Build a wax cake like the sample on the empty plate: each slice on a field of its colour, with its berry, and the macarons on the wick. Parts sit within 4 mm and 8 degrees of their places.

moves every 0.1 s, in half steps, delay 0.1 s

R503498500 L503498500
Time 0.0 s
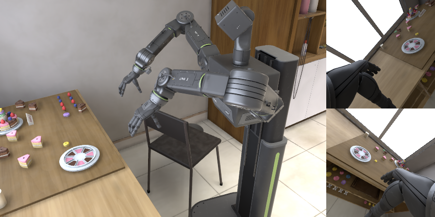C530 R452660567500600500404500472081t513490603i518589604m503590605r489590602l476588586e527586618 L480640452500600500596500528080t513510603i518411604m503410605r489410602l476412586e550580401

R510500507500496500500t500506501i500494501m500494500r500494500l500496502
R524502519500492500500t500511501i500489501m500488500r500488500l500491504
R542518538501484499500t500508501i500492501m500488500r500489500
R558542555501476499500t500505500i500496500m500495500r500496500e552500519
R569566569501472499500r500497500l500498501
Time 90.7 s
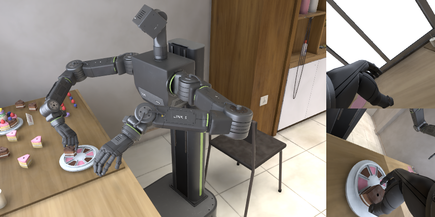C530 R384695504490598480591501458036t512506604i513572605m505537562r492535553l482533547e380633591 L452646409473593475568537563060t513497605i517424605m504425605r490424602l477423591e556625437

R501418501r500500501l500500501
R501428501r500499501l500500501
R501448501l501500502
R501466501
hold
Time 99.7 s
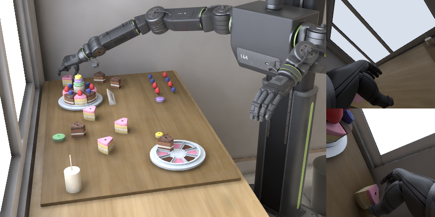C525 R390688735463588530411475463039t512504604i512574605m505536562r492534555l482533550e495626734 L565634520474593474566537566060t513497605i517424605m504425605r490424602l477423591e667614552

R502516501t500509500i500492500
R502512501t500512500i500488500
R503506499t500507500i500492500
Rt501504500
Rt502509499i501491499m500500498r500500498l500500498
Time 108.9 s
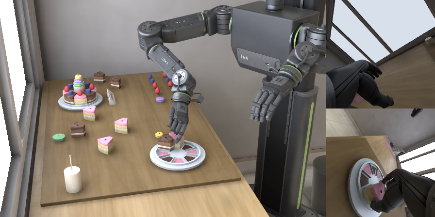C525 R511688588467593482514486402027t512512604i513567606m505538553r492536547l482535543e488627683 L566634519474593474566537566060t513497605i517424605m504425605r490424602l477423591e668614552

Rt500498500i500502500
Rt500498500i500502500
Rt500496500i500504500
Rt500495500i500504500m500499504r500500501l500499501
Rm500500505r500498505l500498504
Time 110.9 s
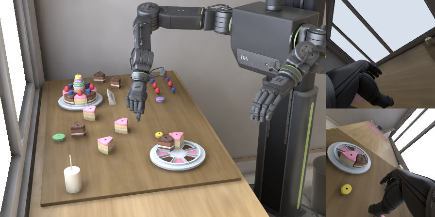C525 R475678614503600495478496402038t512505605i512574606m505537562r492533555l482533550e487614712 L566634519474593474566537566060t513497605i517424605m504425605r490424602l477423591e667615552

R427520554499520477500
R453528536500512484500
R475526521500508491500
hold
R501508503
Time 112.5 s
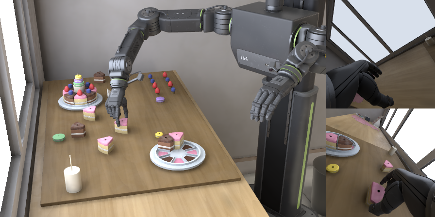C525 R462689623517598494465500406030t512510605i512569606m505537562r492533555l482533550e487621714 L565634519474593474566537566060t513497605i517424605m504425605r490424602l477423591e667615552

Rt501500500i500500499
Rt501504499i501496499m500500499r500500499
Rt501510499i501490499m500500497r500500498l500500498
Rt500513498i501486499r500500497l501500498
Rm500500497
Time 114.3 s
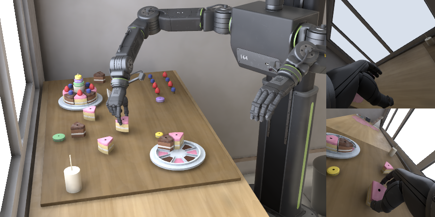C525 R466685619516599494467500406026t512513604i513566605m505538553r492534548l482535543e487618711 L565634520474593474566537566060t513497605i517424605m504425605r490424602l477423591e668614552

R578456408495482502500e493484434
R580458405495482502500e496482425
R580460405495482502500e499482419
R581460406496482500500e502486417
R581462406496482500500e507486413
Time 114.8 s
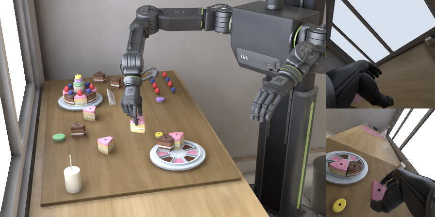C525 R482676599516598493479497402026t512513604i513566605m505538553r491535547l482535543e486614695 L565634519474593474566537566060t513497605i517424605m504425605r490424602l477423591e668614552

R582472404496482500500
R583482402495482502500
R582494404495482502500
R579504406496482500500
R571524416496484500500e531524410
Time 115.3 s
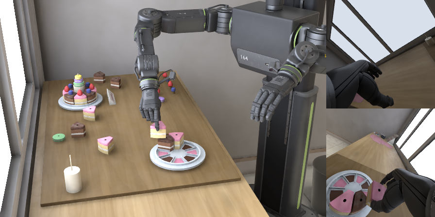C525 R498672580516598493491494401026t512513604i513566605m505538553r491535547l482535543e488614679 L566634519474593474566537566060t513497605i517424605m504425605r490424602l477423591e668614552

R564542425496486500500
R551550441496488500500
R538546455496490500500
R523536474
R513526489
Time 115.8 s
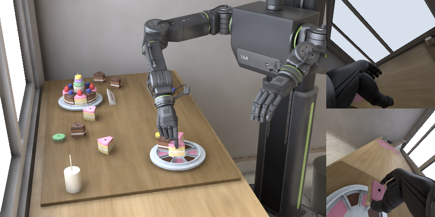C525 R511681563518598493503492400026t512513604i513566605m505538553r491535547l482535543e496622661 L566634519474593474566537566060t513497605i517424605m504425605r490424602l477423591e668614552

R505514498
hold
hold
hold
hold
hold
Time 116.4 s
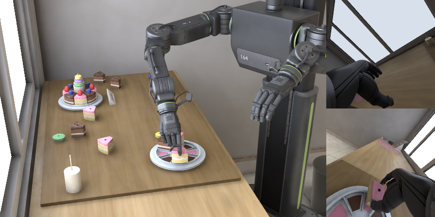C525 R512683562518598492503491400026t512513604i513566605m505538553r491535547l482535543e496623661 L566634519474593474566537566060t513497605i517424605m504425605r490424602l477423591e668614552

Rt503516497r500501499
R498498504
hold
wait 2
R502498505t500516497r500501500
R501500507500498500500
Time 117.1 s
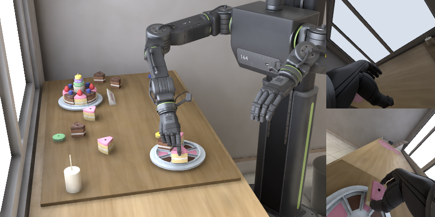C525 R512683562518598492503491400026t514513604i513566605m505538553r491536547l482535543e496623661 L566634519474593474566537566060t513497605i517424605m504425605r490424602l477423591e668614552

R500502512499496502500
R499504515499494502500
R500504516499494502500
R500504516
R500502516502496501500
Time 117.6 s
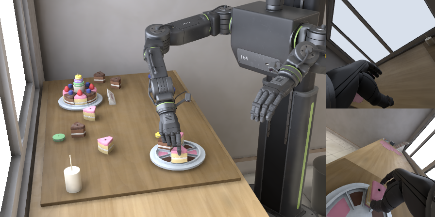C525 R512684564517598492507491401026t513513604i513566605m505538553r492536547l482535543e495624663 L566634519474593474566537566060t513497605i517424605m504425605r490424602l477423591e668614552

R499502513504498500500
R500504504511498501500
R499506497515500501500
R500508496513500501500
R502506496
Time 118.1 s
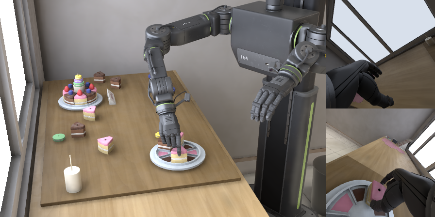C525 R512686565517599500508498400026t513513604i513566605m505538553r492536547l482535543e497624660 L566634519474593474566537566060t513497605i517424605m504425605r490424602l477423591e668614552

R502504501
hold
hold
hold
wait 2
Rt500512498i501488498
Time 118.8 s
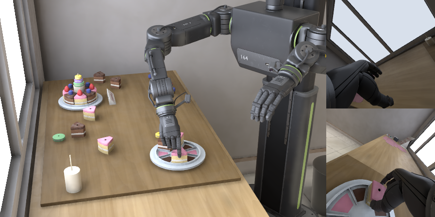C525 R512686565517599501508499400028t513512604i513568605m505538553r492536547l482535543e497624660 L566634519474593474566537566060t513497605i517424605m504425605r490424602l477423591e668614552

Rt500504500i500496500
Rt500499500i500501500
Rt500499500i500501500
Rt500498500i500502500
Rt500498500i500502500
Rt500494500i500505500m500500501r500499501l500500501
Rt500495500i500504500m500499505r500500503l501498502
Ri500502500m500498506r500499504l500499504
Rm500499506l500499503
R501496503m500500505r500498504
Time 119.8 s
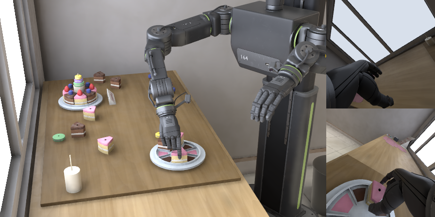C525 R512687565517599501508499400036t513506604i513573605m505536558r492535551l482533546e497624660 L566634519474593474566537566060t513497605i517424605m504425605r490424602l477423591e668614552

R501480503r500499504l500500501
R498462508500502500500t500498500i500502500m500500502r500499503l500500501e494474506
R489448533499510502500m500500501l500500501e479456530
R474446563497518501500m500500501r500500501l500500501e463442564
R460460599496530500500r500500501l501500501
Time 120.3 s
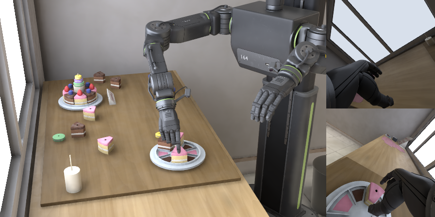C525 R510680569516599499503499400038t513504604i513574605m505536562r492534554l482533548e494618665 L566635519474593474566537566060t513497605i517424605m504425605r490424602l477423591e668614552

R451478623491536500500l501500501
R447494638488540500500l500500501
R450500641486542501500l500500501
R451500640483544502500l500500501
R453502641479544505500
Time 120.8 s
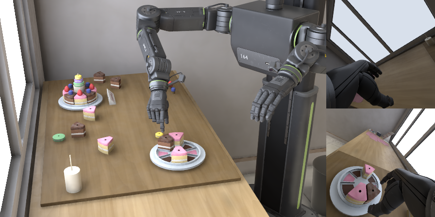C525 R499677596513598486474490404039t513504604i513574605m505536562r492534555l482533549e486614695 L566634519474593474566537566060t513497605i517424605m504425605r490424602l477423591e668614552

R450500641478544506500
R450502641480544507500
R448500640482544508500
R449502639484544509500
R447502638489544508500
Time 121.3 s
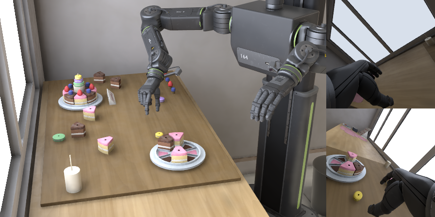C525 R489677622502595470448475418039t513504604i513574605m505536562r492534555l482533550e490621723 L565634519474593474566537566060t513497605i517424605m504425605r490424602l477423591e668614552

R450502637492542507500
R448500636495542504500
R448500636499540502500
R447500635504540497500e577480583
R448500633506538494500e578484575
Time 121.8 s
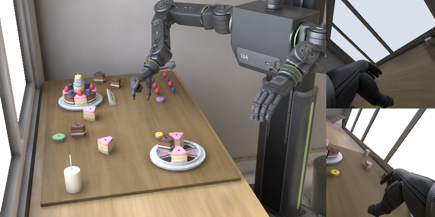C525 R477677651488594467427469439039t513504604i513574605m505536562r492534555l482533550e504620749 L565634519474593474566537566060t513497605i517424605m504425605r490424602l477423591e668613552

R448500633508538490500e574486565
R448500633509538487500e571482557
R448500633510538482500e564482542
R448500633511538481500e558482536
R446498632509536480500
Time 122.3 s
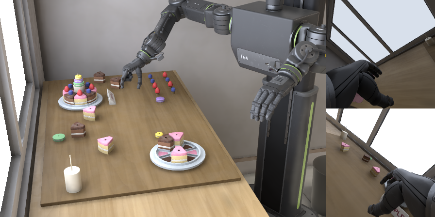C525 R466677680489596475410480461039t513504604i513574605m505536562r492534555l482533550e521616763 L565634519474593474566537566060t513497605i517424605m504425605r490424602l477423591e667614552

R446498632509536480500
R446498632506536481500
R448498633505538482500
R449500630503536486500
R452502624501536489500e515492506
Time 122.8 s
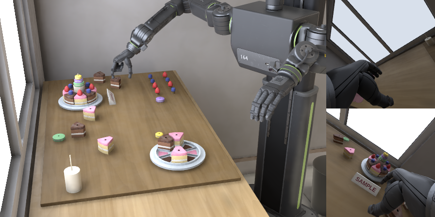C525 R453677711498598482401496489039t513504604i513574605m505536562r492534555l482533550e530610769 L565634519474593474566537566060t513497605i517424605m504425605r490424602l477423591e667614552

R459512603501530494500e507502504
R468520583500524496500
R481526551501516498500
R491524529
R499516511
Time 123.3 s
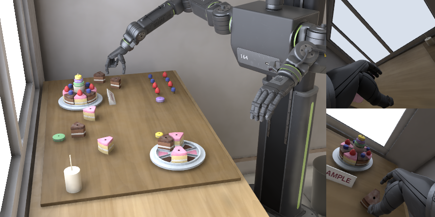C525 R446681727499598482400500505039t513504604i513574605m505536562r492534555l482533550e531610769 L565634520474593474566537566060t513497605i517424605m504425605r490424602l477423591e667614552

hold
hold
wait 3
R501498498
R502500496
hold
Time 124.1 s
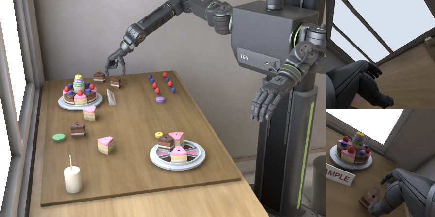C525 R446683728499598483400500506039t513504604i513574605m505536562r492534555l482533550e530610769 L565634520474593474566537566060t513497605i517424605m504425605r490424602l477423591e667614552

hold
hold
R502508501
R502520501
R502528501
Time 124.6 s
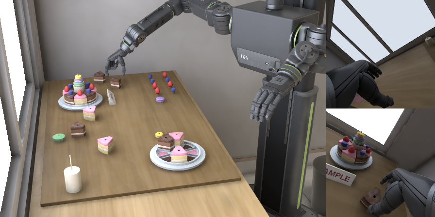C525 R446684728499599483400500506039t513504604i513574605m505536562r492534555l482533550e530611768 L565634520474593474566537566060t513497605i517424605m504425605r490424602l477423591e667614552

R502530501t500503500i500497500
R502524501t500508500i500491500
R503516499t500512500i500488500
R502508501t500511500i500490500
Rt500502500i500498500
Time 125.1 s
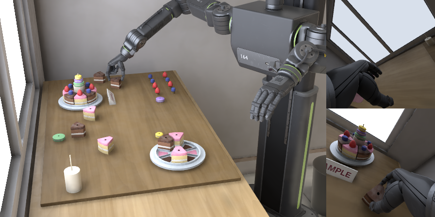C525 R446689728499598483400500506027t513512605i513566605m505536562r492534555l482533550e528612768 L565634520474593474566537566060t513497605i517424605m504425605r490424602l477423591e667614552

Rt500506499i501492499m500500498r500500498l500500499
Rt500512498i501487498m500500497l501500498
Ri501486498r500500497
Rt500516498i501484497m500500497l501500498
Rm500500497r500500498l500500498
Ri502484497r500500498
Rm500500497r500500498l500500498
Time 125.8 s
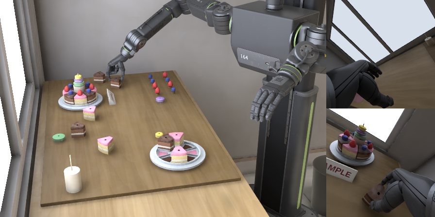C525 R446689728499598483400500506026t513512604i512565605m505537557r492534551l482533546e528612768 L565634519474593474566537566060t513497605i517424605m504425605r490424602l477423591e667614552

R503498499
R504486493500498500500m500500498r500500498l500501498
R504468480500496500500m500500498r500500498
R511450447499492502500
R517442411496486503500
R523450383493482505500m500501499r500501499l500501499
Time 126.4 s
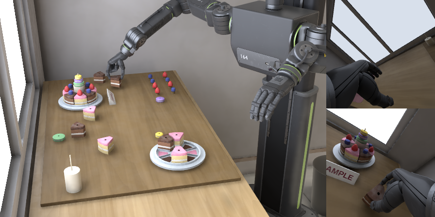C525 R447684722499598482400500503026t512512605i513565605m505537554r492534549l482534544e528611768 L565634520474593474566537566060t513497605i517424605m504425605r490424602l477423591e667614552

R527464371489480508500
R534478368485480510500e474522488
R537484365482480513500
R542486366478482515500t502516497r499501499
R545488367476482514500
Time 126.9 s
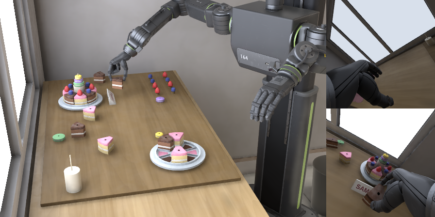C525 R453677694496596473401492489026t512512605i513565605m505538553r492535548l482535543e522615765 L565634519474593474566537566060t513497605i517424605m504425605r490424602l477423591e667614552

R550490368475480512500
R553488370478480511500
R557488371480480507500
R559488372483480507500
R562488374489478503500
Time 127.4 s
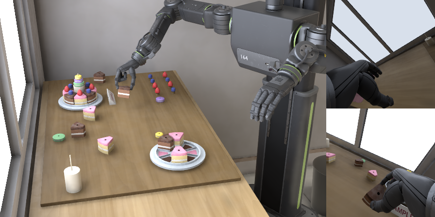C525 R463675665493590458404482477026t513513604i513565605m505538553r491535547l482535543e511618756 L565634519474593474566537566060t513497605i517424605m504425605r490424602l477423591e667614552

R564488375495478502500
R568486375501476498500
R572486377507476495500e428506403
R575486379515474494500e429500384
R579484381520474493500e433494372
